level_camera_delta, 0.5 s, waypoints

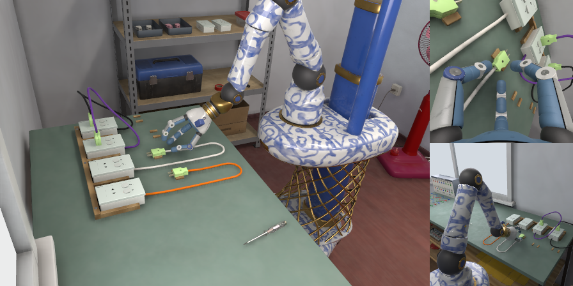R -110 645 997, -76 58 -30, -59 -41 70, 35, tips 0 -26 146, 22 13 147, -22 13 147. Base. Camera 686, 3 54 84, 100 -5 0

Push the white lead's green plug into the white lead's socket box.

R476521492499499500499t500500500i500500500m500500500 B500500500
